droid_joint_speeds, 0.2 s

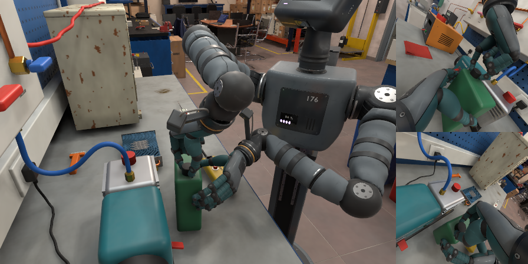R joints 129 14 -126 76 116 -113 152, 451 -169 176, 1 0 -100, -31 -95 0, 11, tips 17 28 124, 16 63 125, 7 45 63, -10 43 56, -22 42 51. L joints 63 1 -92 116 -13 -97 161, 415 -171 112, 53 -79 -30, -83 -56 -1, 96, tips 17 13 122, 22 -112 120, 6 -109 125, -11 -108 121, -28 -103 103. Torso joints 684. Camera 818 71 506, -76 -44 -48, -49 87 -1

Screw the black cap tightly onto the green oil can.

[0.00, -0.50, -0.92, -0.95, 1.20, -0.11, 0.68, 1.00, 0.000, 0.000, 0.000, 0.000, 0.000, 0.000, 0.000, 0.000, 0.000, 0.000, 0.000, 0.000, 0.000, 0.000, 0.000, 0.00, 0.00, 0.01, 0.00, 0.01, 0.00, 0.00, 0.03, 0.000, 0.000, 0.000, 0.000, 0.000, 0.000, 0.000, 0.000, 0.000, 0.000, 0.000, 0.000, 0.000, 0.000, 0.000, -0.002]
